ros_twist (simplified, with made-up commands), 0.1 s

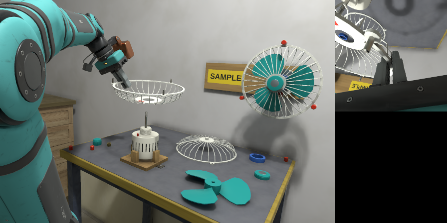R 384 125 1108, 55 -25 -79, -1 95 -31, 7. Camera -216 -491 1185, 80 56 -20, 58 -81 6

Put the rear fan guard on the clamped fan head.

twist: {linear: {x: -0.024, y: -0.015, z: -0.075}, angular: {x: -0.12, y: 0.04, z: -0.05}}
gripper: {position: 0.000}
